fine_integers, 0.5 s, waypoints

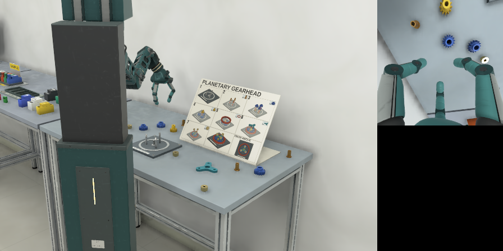R 629 -111 126, -1 0 -100, -20 98 0, 65, tips 0 -41 152, 35 20 153, -35 20 153. Base. Camera -1447 -425 745, 94 8 -34, 9 -100 1
62909,-11140,12581,3127,-31191,-45,6461,0,-4064,15236,3515,2029,15258,-3516,2030,15258,0,0,0

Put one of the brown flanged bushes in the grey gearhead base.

61863,-22409,5720,6285,-30746,-66,6492,0,-4020,15172,3540,2055,15264,-3540,2055,15263,-4,0,-1
